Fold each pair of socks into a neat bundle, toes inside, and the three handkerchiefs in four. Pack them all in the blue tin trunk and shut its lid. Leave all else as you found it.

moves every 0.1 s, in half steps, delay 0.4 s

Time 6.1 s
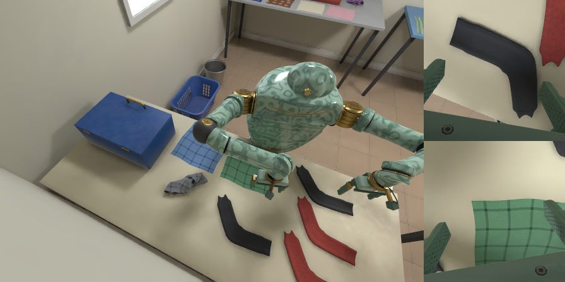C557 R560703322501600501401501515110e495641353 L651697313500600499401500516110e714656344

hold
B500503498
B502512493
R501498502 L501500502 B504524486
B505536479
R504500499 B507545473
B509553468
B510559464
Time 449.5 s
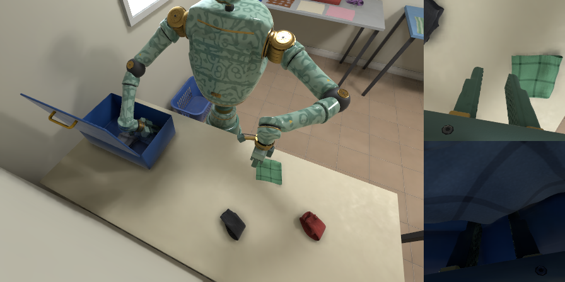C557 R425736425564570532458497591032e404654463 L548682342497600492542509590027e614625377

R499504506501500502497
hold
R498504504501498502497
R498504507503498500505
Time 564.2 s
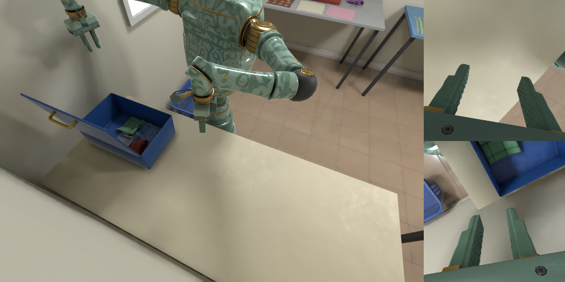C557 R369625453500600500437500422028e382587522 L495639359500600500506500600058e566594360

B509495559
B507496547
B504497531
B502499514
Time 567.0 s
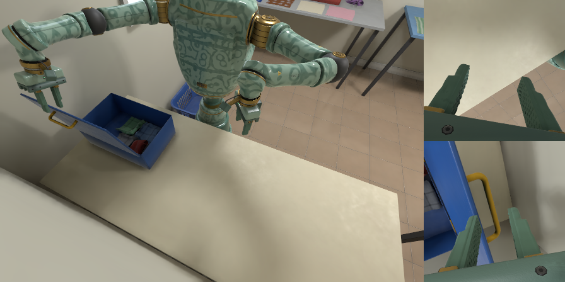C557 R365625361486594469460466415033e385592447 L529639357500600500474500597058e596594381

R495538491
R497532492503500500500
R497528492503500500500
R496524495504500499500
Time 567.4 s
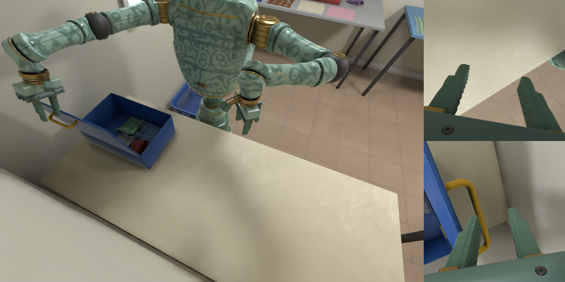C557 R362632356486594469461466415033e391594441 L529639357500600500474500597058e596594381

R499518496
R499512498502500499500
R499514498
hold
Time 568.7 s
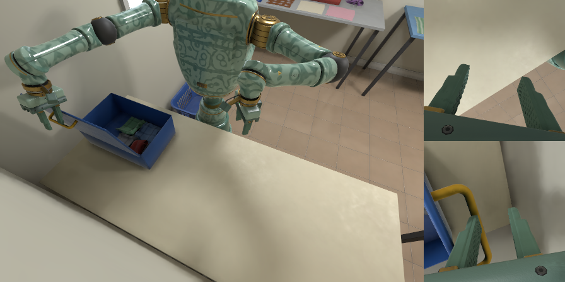C557 R361638354487595472460469414033e397595436 L529639357500600500474500597058e596594381

R510504520513500495500
R510504523513500495500
R511502524513500495500
R511502527512500496500
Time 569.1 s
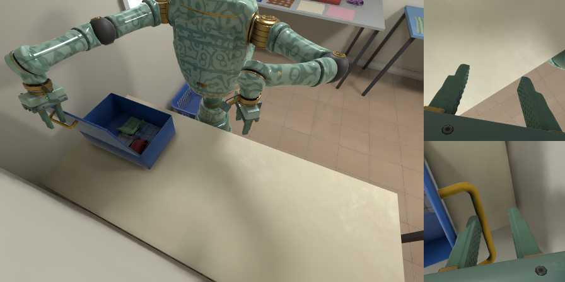C557 R362639357489596476460473412033e397595436 L529639357500600500474500597058e596594381

R511502524511500494500
R510504525509502495500
R511504524509500495500
R508506524508500497500
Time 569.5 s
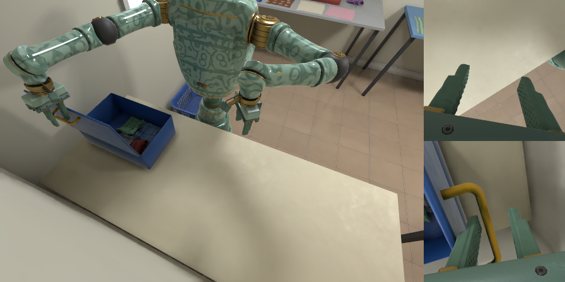C557 R365639361493599486459484410033e398594435 L529639357500600500474500597058e596594381

R508504519508500497500
R505502513
R505500506
hold
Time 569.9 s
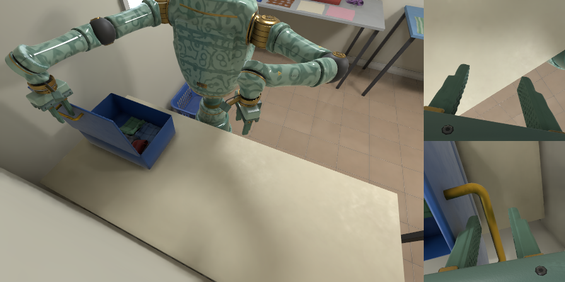C557 R367640366496600492458492409033e395596438 L529639357500600500474500597058e596594381

hold
hold
R501502502502500499500
R501504502
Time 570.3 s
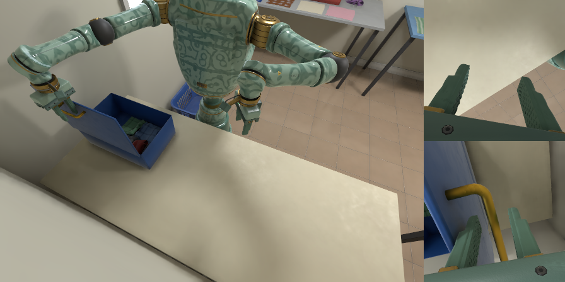C557 R368641368497600495458494409033e394597439 L529639357500600500474500597058e596594381

R501506502
R500506503502500499500
R501506504
R502504503
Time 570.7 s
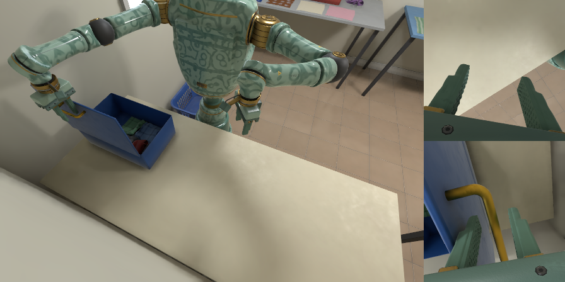C557 R368641368498600496458495409033e394597438 L529639357500600500474500597058e596594381

hold
hold
R498500501
hold
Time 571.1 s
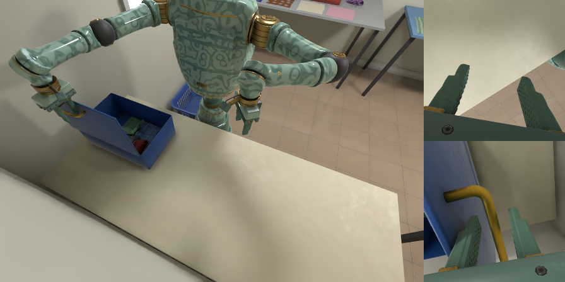C557 R368643369498600496458496409033e394597438 L529639357500600500474500597058e596594381

hold
R501498502500500500495
hold
R501500502500500500495
hold
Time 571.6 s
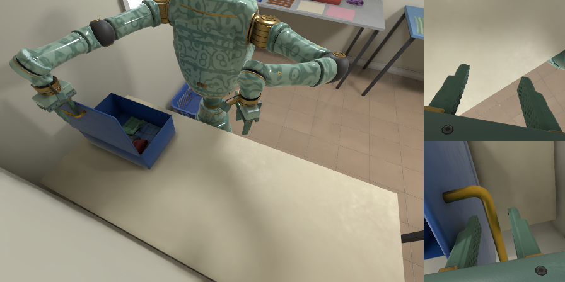C557 R368643369499600497458496409033e394598438 L529639357500600500474500597058e596594381

R500500500500500500495
hold
R501498502500500500495
hold
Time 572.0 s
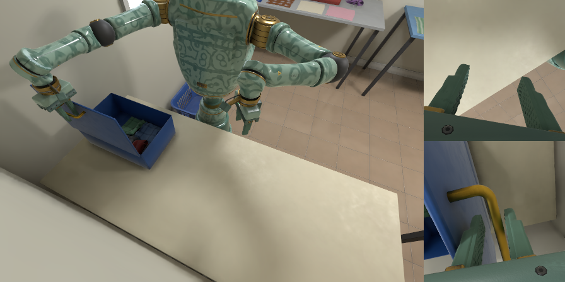C557 R368643369499600497458496409025e394598438 L529639357500600500474500597058e596594381

R500500503500500500495
hold
R498500501500500500497
hold
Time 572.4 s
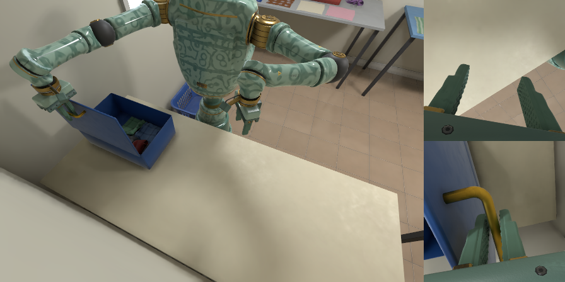C557 R368643369499600497458496409015e394598438 L529639357500600500474500597058e596594381

hold
hold
hold
hold
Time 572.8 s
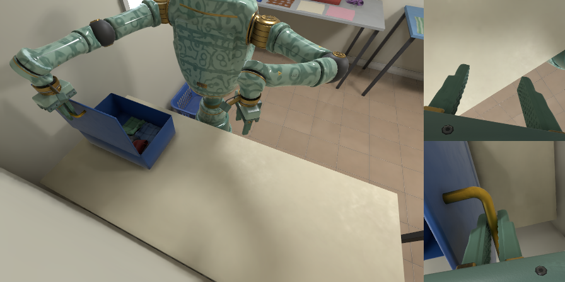C557 R368643369499600497458496409010e394598438 L529639357500600500474500597058e596594381

R504496512502500499500
R510494525504500499500e469504529
R516494540506500498505e456506542
R523492553508498497500e453506547
R527494560509498495500e454502551
R529498563511498494500e460502549
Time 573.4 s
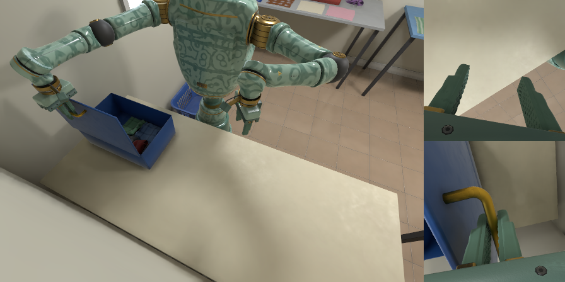C557 R369643370499600497458497410010e393598439 L529639357500600500474500597058e596594381

R528500565509498495500
R528504562509498495500
R528506562509498495500
R527510560509498495500
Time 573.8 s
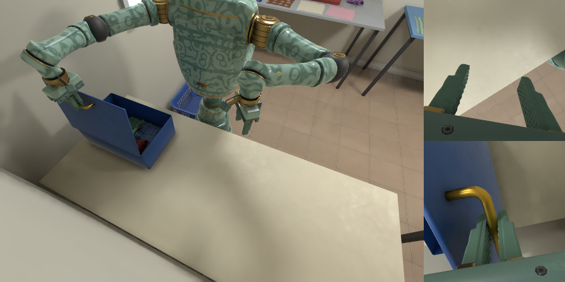C557 R374642381501600502457502410010e383599449 L529639357500600500474500597058e596594381

R527514560508498497500
R527518560509500498500
R527520557510498497500
R526524556509498495500
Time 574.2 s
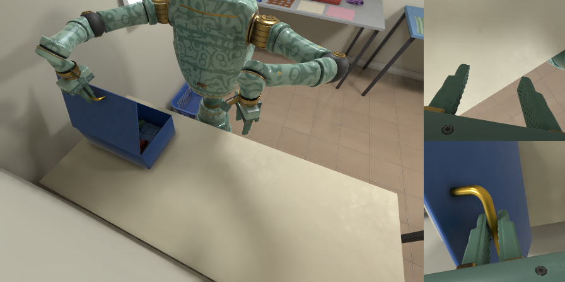C557 R380643395504600508458509410010e375600462 L529639357500600500474500597058e596594381

R526528553508500497500
R525530552508500497500
R524532550508500497500
R524536550506500495500
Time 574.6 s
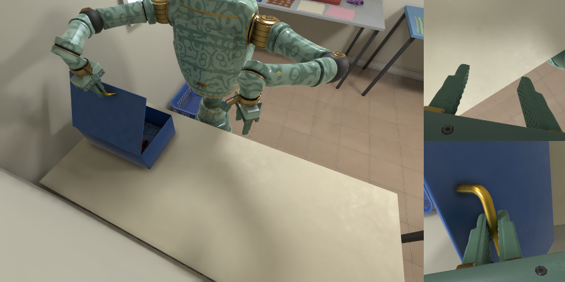C557 R386648407506599513458514410010e371601471 L529639357500600500474500597058e596594381

R523540546506500495500
R522542544505500496500
R519544541504500499500
R520546538504500499500
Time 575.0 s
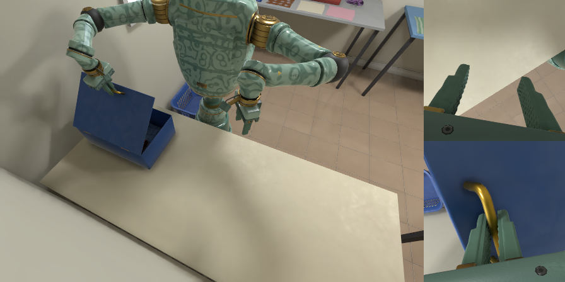C557 R391655418508598518459519411010e369604478 L529639357500600500474500597058e596594381

R517546535503500498500
R517548532503500498500
R516550530503500498500
R515552529
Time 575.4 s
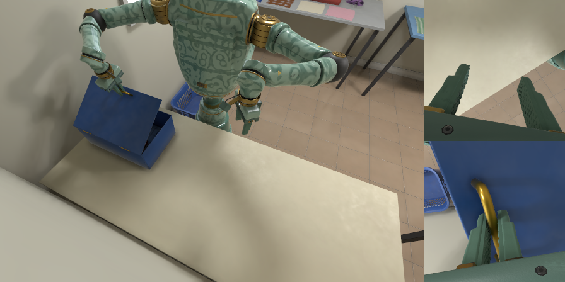C557 R394663426509598520459522412010e368607483 L529639357500600500474500597058e596594381

R514550525
R512548521502500499500
R509544515
R507538512
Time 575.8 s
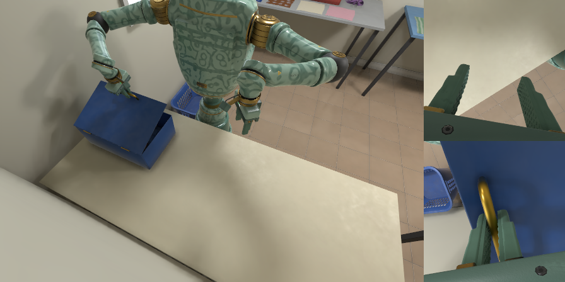C557 R398676433510597522460524412010e368613488 L529639357500600500474500597058e596594381

R507530509502500499500
R506526508
R505522506
R504520505
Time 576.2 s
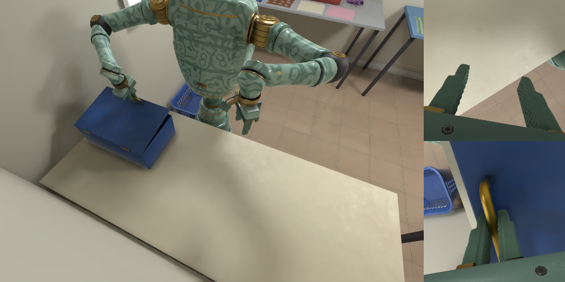C557 R399685437511597523460525412010e368617490 L529639357500600500474500597058e596594381

R504516505
R502514503
R504510502
R503504500
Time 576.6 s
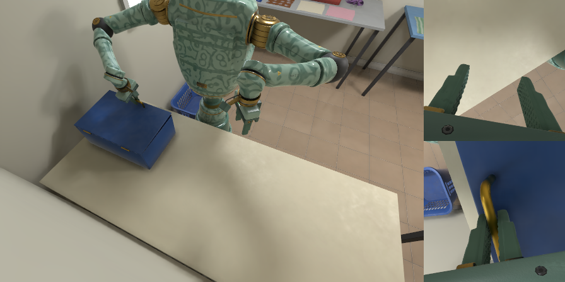C557 R400691438511597523460525412010e369619491 L529639357500600500474500597058e596594381

hold
hold
R503506500500502500540
R503504500500502500540
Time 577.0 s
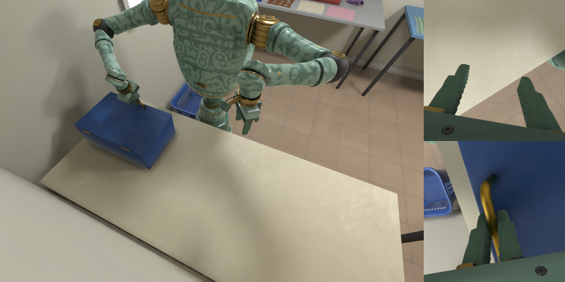C557 R400693439511597523460525412010e369621491 L529639357500600500474500597058e596594381

R503504500500500500540
R503504500500500500540
R503504500500500500540
R501502502501502502537
hold
R498498501500500500500
hold
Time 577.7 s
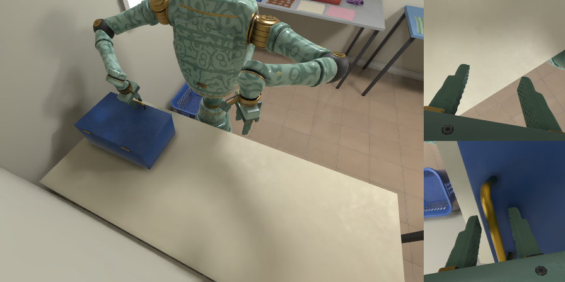C557 R401694439511597523460525412048e369621491 L529639357500600500474500597058e596594381

hold
R500498500
R500496500
R500492500
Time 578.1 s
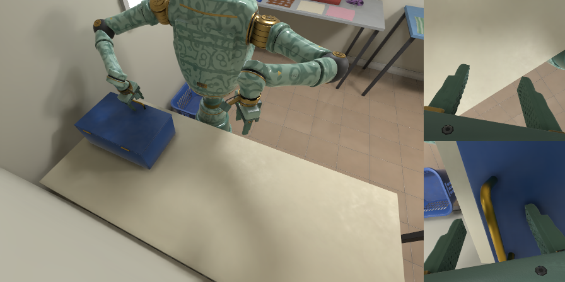C557 R401694439511597523459526412070e370621491 L529639357500600500474500597058e596594381

R499488498
R498480497498500501500
R498472494
R497466492496500501500
R497460492
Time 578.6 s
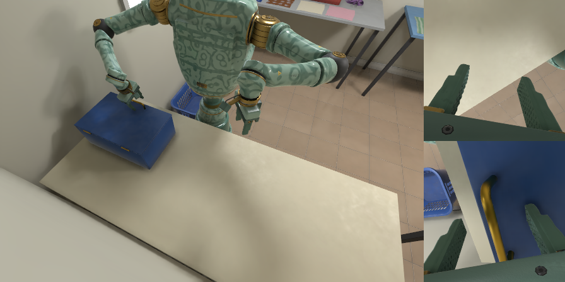C557 R400693439511597523459526412070e369621491 L529639357500600500474500597058e596594381

R498458494497500502500
R502456496497500502500
R508454501494500502500
R516450505492500503500
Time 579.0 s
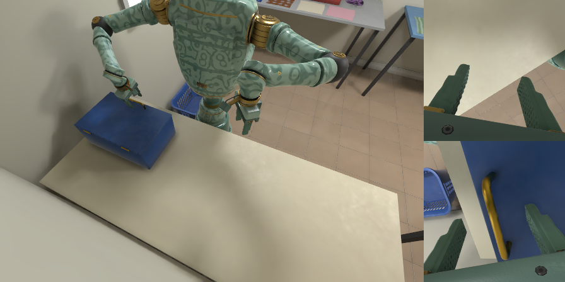C557 R400687437510597521459523412070e369618491 L529639357500600500474500597058e596594381

R525446509492500503500
R533444510492500503500
R537446512492500503500
R541448511492500503500
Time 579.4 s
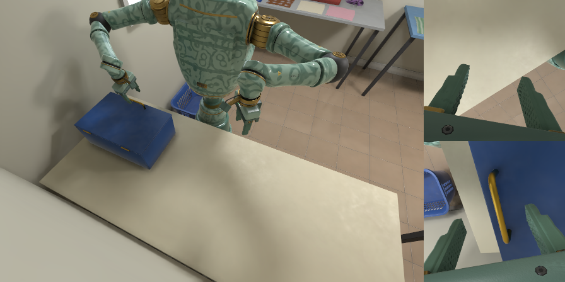C557 R401676437507598517459518411070e368613493 L529639357500600500474500597058e596594381

R541452511494500502500
R542456508496500501500
R542460508496500501500
R546462510
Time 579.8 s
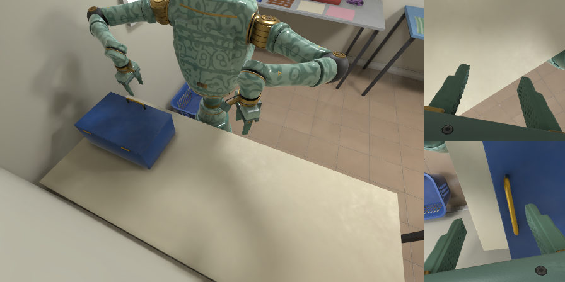C557 R408666438505599511458513410070e367610494 L529639357500600500474500597058e596594381

R550464509497500500500
R552466508497500502500
R548472506497500502500
R538480506
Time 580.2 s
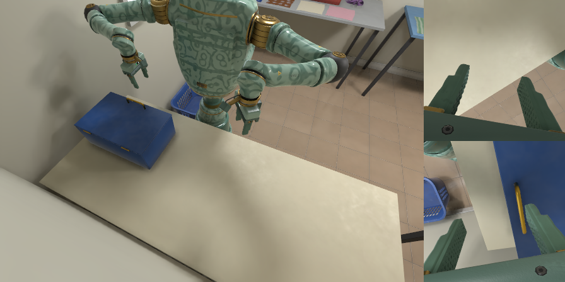C557 R416657440503600507458508410070e367606491 L529639357500600500474500597058e596594381

R524488504499500498500
R510496503
hold
R500500500
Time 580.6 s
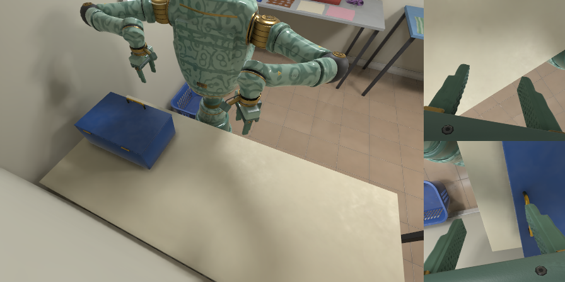C557 R427650441502600505458505410070e368601483 L529639357500600500474500597058e596594381

hold
hold
hold
hold
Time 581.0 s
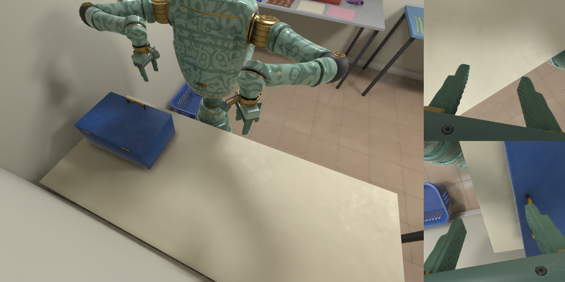C557 R429649442502600505458505410070e368600480 L529639357500600500474500597058e596594381

hold
hold
hold
hold
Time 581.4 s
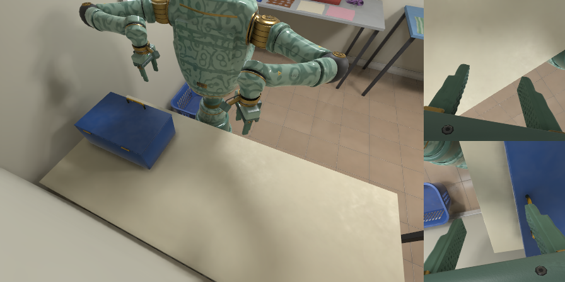C557 R429649442502600505458505410070e368600480 L529639357500600500474500597058e596594381

hold
hold
hold
hold
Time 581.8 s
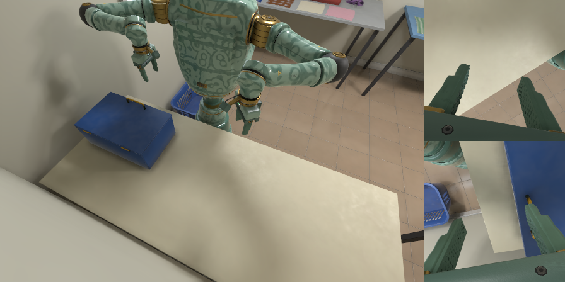C557 R429649442502600505458505410070e368600480 L529639357500600500474500597058e596594381

done
